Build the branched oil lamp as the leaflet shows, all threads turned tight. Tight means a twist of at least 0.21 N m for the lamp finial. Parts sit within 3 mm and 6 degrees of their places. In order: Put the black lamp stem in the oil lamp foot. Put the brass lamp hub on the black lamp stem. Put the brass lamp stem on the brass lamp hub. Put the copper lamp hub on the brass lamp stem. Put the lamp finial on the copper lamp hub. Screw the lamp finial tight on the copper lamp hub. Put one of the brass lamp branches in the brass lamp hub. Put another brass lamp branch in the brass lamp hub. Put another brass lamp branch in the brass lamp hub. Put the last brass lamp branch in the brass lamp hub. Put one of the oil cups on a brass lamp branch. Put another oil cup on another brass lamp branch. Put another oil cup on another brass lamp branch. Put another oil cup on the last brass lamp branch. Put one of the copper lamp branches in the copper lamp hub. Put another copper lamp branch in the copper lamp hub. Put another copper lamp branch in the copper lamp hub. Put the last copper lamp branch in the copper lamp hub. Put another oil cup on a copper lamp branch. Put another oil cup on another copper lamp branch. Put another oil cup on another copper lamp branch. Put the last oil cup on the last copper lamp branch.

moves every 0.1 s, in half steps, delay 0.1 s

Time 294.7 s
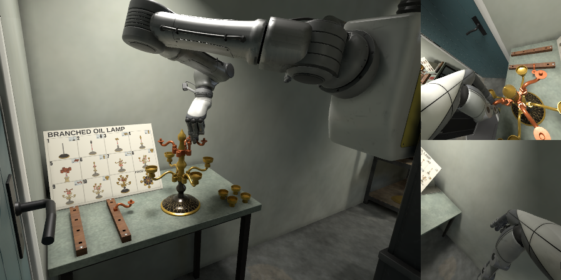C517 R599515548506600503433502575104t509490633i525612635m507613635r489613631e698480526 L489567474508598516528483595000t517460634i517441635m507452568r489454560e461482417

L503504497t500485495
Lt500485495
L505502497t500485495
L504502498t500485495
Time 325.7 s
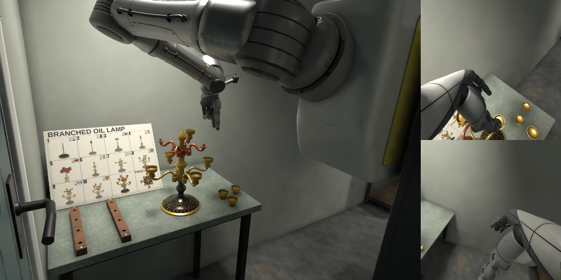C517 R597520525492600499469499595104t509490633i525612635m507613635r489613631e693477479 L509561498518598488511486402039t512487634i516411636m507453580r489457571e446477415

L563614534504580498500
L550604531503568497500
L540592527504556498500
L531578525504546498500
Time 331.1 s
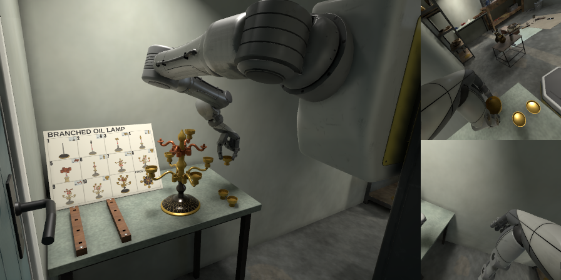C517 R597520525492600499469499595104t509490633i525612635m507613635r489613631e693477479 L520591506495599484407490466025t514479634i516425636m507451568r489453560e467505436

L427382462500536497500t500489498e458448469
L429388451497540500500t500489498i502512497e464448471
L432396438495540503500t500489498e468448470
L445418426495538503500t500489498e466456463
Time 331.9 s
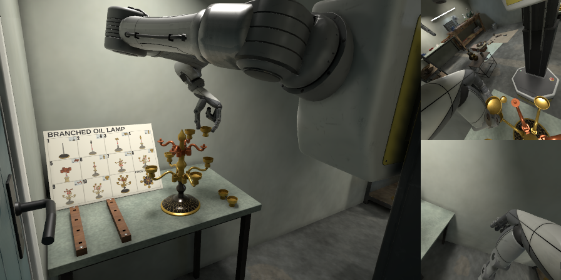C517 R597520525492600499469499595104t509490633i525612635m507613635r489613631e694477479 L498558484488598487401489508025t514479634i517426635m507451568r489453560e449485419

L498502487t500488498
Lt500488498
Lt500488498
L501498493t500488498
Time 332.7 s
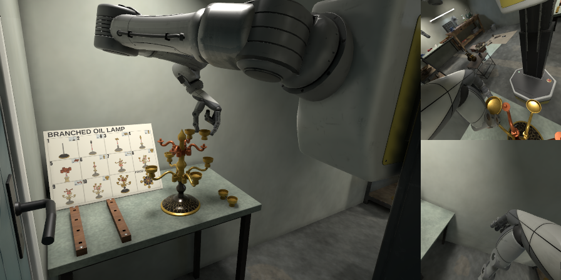C517 R597520525492600499469499595104t509490633i525612635m507613635r489613631e693477479 L498559477488598486401489508025t514479634i517426635m507451568r489453560e445485414

L497506473t500488498
L499508486t500488498
L500510494t500488498
L500514497t500488498e505502507
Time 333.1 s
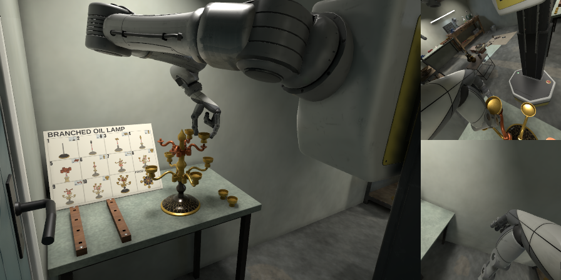C517 R597520525492600499469499595104t509490633i525612635m507613635r489613631e693477479 L497561473489598486401490508025t514479634i517426635m507451568r489453560e442486410

L498516496t500488498e505506510
L500514497t500488498
L500508497t500488498
Lt500488498
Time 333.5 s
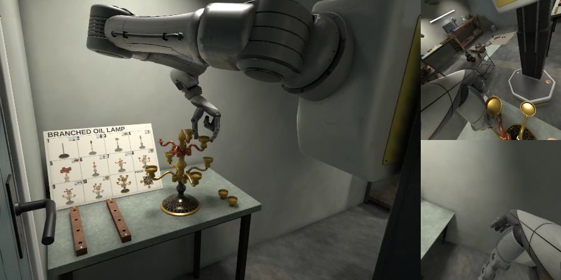C517 R597520525492600499469499595104t509490633i525612635m507613635r489613631e693477479 L497564473489598486401490508025t514479634i517425635m507451568r489453560e442487410

Lt500488498
Lt500488498
Lt500488498
Lt500488498
L498500496t500488498
Lt500488498
Lt500488498
L500500497t500488498
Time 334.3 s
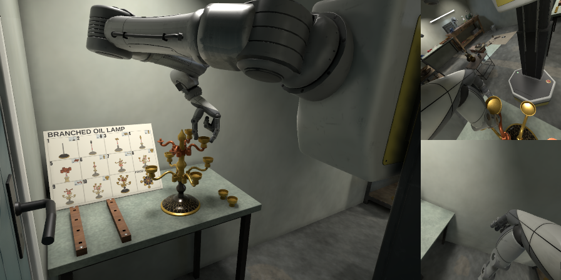C517 R597520525492600499469499595104t509490633i525612635m507613635r489613631e693477479 L497564473489598486401490508025t514479634i517425635m507451568r489453560e442487410

Lt500488498
Lt500488498
Lt500494499i500506499
Lt500501500i500500501
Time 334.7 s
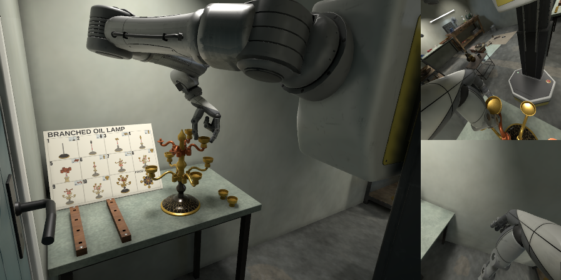C517 R597520525492600499469499595104t509490633i525612635m507613635r489613631e693477479 L497564473489598486401490508025t514479634i517425635m507451568r489453560e442487410

L498498496i500499500
Lt500501500
L501488498500502500500t500501500i500500499
L504474501500506500500t500502500i500499500
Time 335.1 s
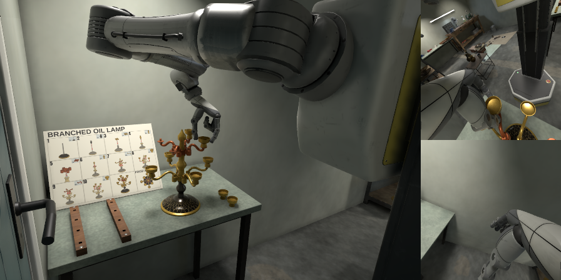C517 R597520525492600499469499595104t509490633i525612635m507613635r489613631e693477479 L497564473489598486401490508027t513481634i516423636m507451568r489453560e442487410

L514464505502520501500t499505500i500495500m500500501
L526466507500544503500t499508500i500489500m500501506r500502505
L542484510502570507500i500489500e553500570
L555506511505590510500t499504500m500500506r500501506e568508583
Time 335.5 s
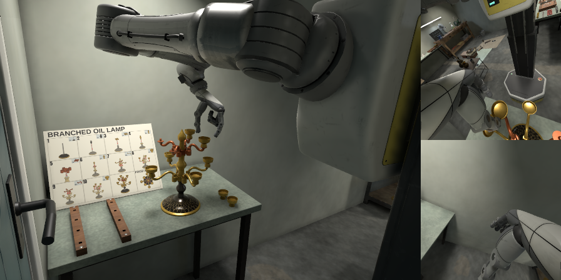C517 R597520525492600499469499595104t509490633i525612635m507613635r489613631e693477479 L501558474486598489405489529036t513486634i516416636m507452571r489454563e445485414

L560530507508600509500t500500501m500500506r500501506e574518583
L558550503511604509500t500499500m500501506r500501505e572526573
L555566498509604505500r500502504e568538565
L552580495505604504500r500501502e573550559
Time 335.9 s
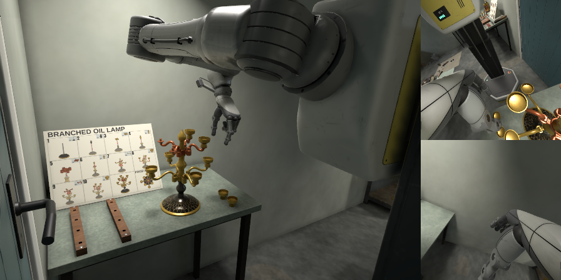C517 R597520526492600499469499595104t509490633i525612635m507613635r489613631e693477479 L512566477478597509446481582040t512488634i516411636m507453579r489456570e458488430

L550594491499604507500m500500501e578556557
Re496504505 L550606491495604512500e586562554
L547620488492602515500e590570546
L543626487494600516500e592572538
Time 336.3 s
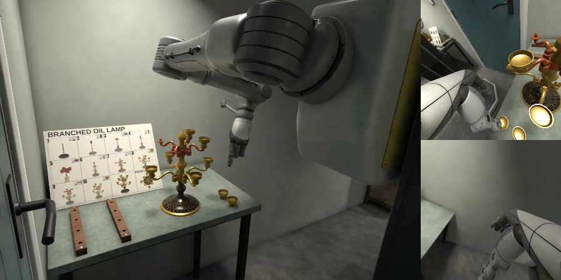C517 R597520525492600499469499595104t509490633i525612635m507613635r489613631e693478479 L523586477485597520517482597039t512487634i516411636m507453580r489457571e473499441

L534632482497592513500e575572523
L526620486501580508500
L515598489503556505500
L507574495503528503500
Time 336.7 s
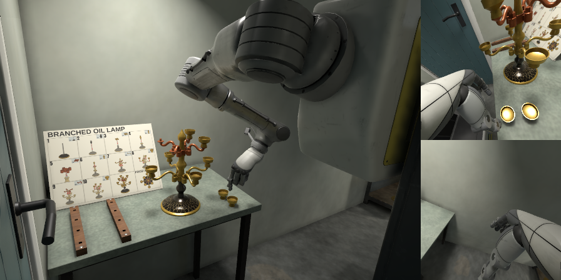C517 R597520525492600499469499595104t509490633i525612635m507613635r489613631e693477479 L530611475491596525571488570039t512487634i516411636m507453580r489457571e489513446

L501544498
L498518499
hold
L498500496501500498500
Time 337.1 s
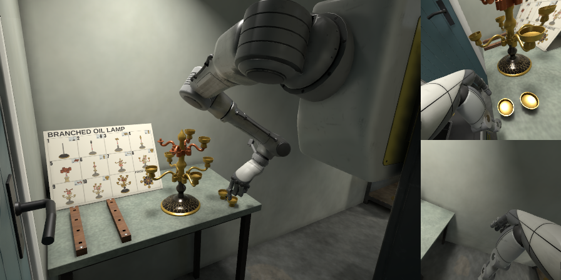C517 R597520525492600499469499595104t509490633i525612635m507613635r489613631e693477479 L531619475492596527575488565039t512487634i516411636m507453580r489457571e493519446

hold
hold
L492516509t500498500i500503500
L486534522t501497500i500504500
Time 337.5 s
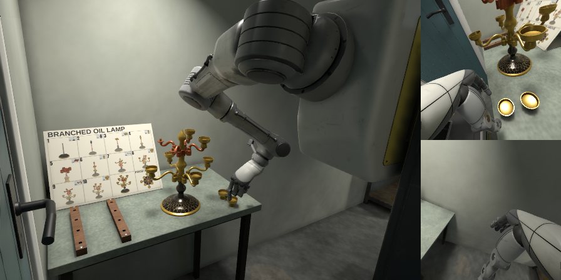C517 R597520525492600499469499595104t509490633i525612635m507613635r489613631e693477479 L531619475492596527575488564039t512487634i516411636m507453580r489457571e492519446

L483540525i500504500
L484532521i500505500
L489522512t500498500i500505500
L495510506503500500500t500498500i500506499
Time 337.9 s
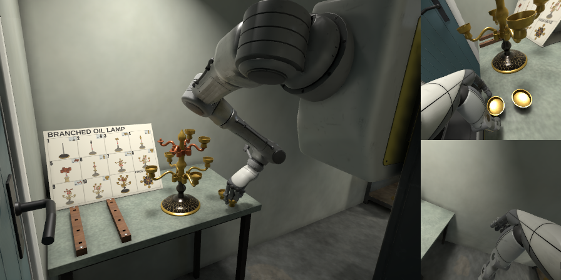C517 R597520526492600499469499595104t509490633i525612635m507613635r489613631e693477479 L528627480492596527575488565034t513485634i516417636m507453580r489457571e495524445

L497502500t501498500i500506499
L498500499t501497500i500505500
Lt501497500
Lt501496500i500503500
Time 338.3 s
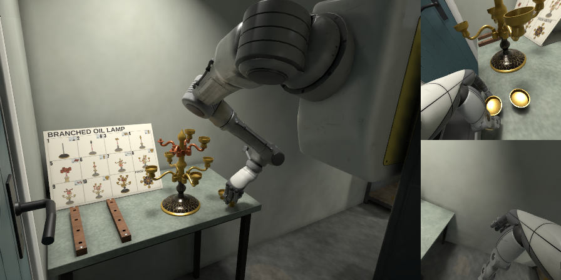C517 R597520525492600499469499595104t509490633i525612635m507613635r489613631e693477479 L527628481492596528575487565028t513482634i516423635m507453580r489457571e495525445

Lt501496500i500505500
Lt501496500i500501500
L500494497t500498500i500503499
L500488497t500493499i501507498m500500498r500500498
L498482499t500489498i501512497m500500496r500500497
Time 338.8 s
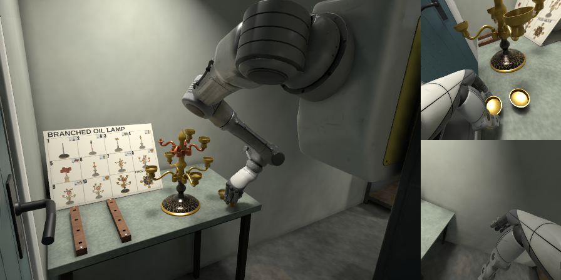C517 R597520525492600499469499595104t509490633i525612635m507613635r489613631e693477479 L527628481492596528575487565025t514480634i516423636m507453580r489457571e495525445

L498478499t500489498r500500497
L498484496t500489498i501512498m500500497r500500497
L498492496t500489499m500500497r500500497
Lt500489499m500500497r500500497
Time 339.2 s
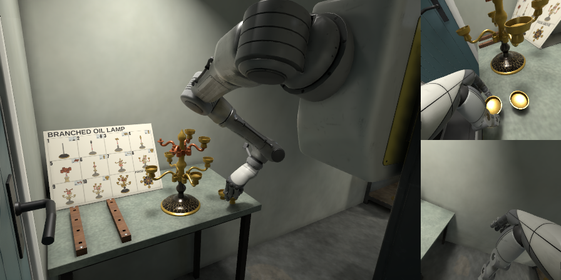C517 R597520525492600499469499595104t509490633i525612635m507613635r489613631e693477479 L527625481492596528575487565024t514479634i516425635m507453576r489457568e494523445

Lt500489498m500500497r500500497
L500494497t500489498m500500497r500499497
L498476496t500489498m500500497r500499497
L494454492t500489498m500500497
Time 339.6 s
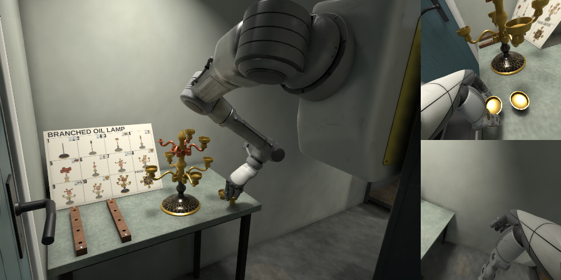C517 R597520525492600499469499595104t509490633i525612635m507613635r489613631e693477479 L527624481492596528575487565024t514479634i516425635m507453572r489456563e493522445

L485428481t500489498m500499497r500499498
L472408468500498500500t500489498
L454394452497496500500t500489498r500499499
L439390442493494502500t500489498m500499499r500498499
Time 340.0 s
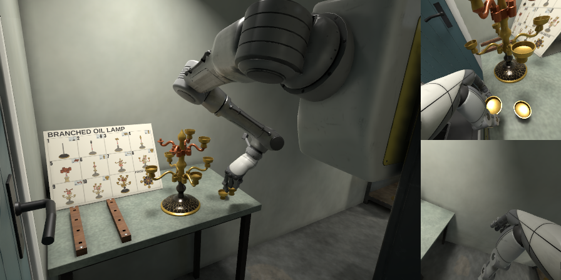C517 R597520525492600499469499595104t509490633i525612635m507613635r489613631e693477479 L524612478492596528575487565024t514479634i516425635m507452569r489455561e486513445

L428390440487492502500t500489498
L424392441485488502500t500489498
L420394443487486502500t500489498
L415396442493486502500t500489498e430410444
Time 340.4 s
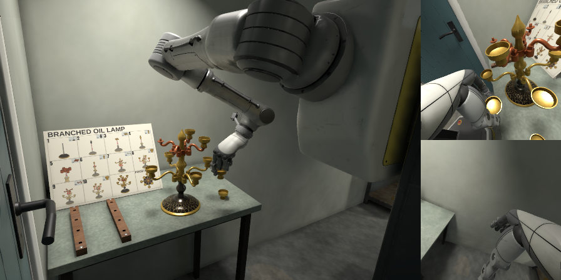C517 R597520525492600499469499595104t509490633i525612635m507613635r489613631e693477479 L509587465490597521571492570025t514479634i516425635m507451568r489453560e466491436

L411398444503486503500t500489498
L410400445511486502500t500489498
L412412452513488501500t500489498
L418428463510490501500t500489498
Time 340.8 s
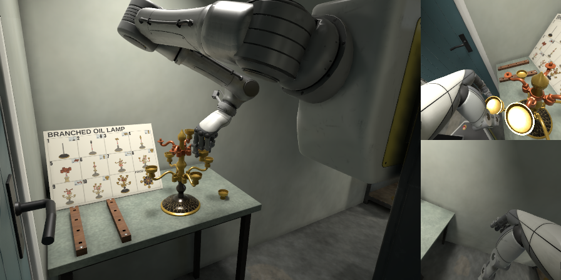C517 R597520525492600499469499595104t509490633i525612635m507613635r489613631e693477479 L494569455488597523565491575025t514479634i516425635m507451568r489453560e454478424

L432456480t500489498
L450480496500496503500t500489498
L473496500499498502500t500489498
L490498499t499489498
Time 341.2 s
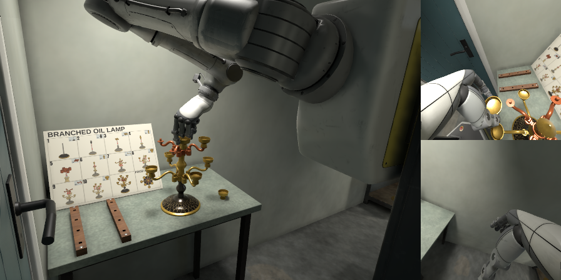C517 R597520525492600499469499595104t509490633i525612635m507613635r489613631e693477479 L479559451486595526562487578025t514479634i516425635m507451568r489453560e445470409

Lt499489498
Lt499489498
Lt499489498
Lt499489498
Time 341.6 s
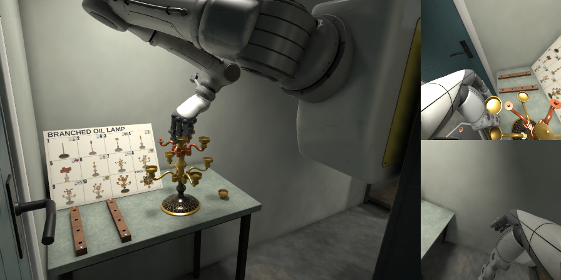C517 R597520525492600499469499595104t509490633i525612635m507613635r489613631e693477479 L478559451486596526561488578025t514479634i516425635m507451568r489453560e444470409

L492498506t499489498
L477498517502500501500t499489498
L469500523t499489498
L469502521502500504500t499489498
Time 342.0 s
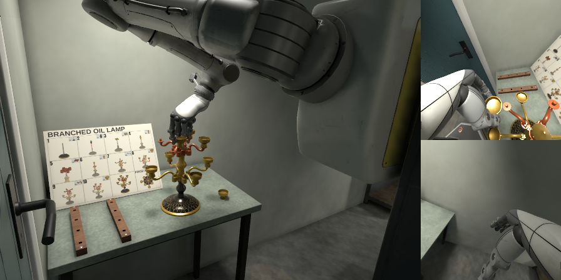C517 R597520525492600499469499595104t509490633i525612635m507613635r489613631e693477479 L476559453486595526561488578025t514479634i516425635m507451568r489453560e444470408

L476502516t499489498
L485504508502500501500t499489498
L495508503t499489498
L498514499t499489498
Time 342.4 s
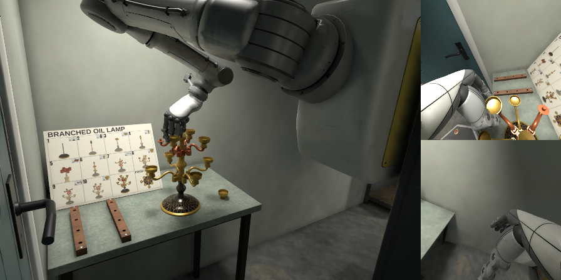C517 R597520525492600499469499595104t509490633i525612635m507613635r489613631e693477479 L471560457484595527561488578025t514479634i516425635m507451568r489453560e443471408

L500516497t499489498
L498516496t499489498
L500512497t499489498
Lt498489498
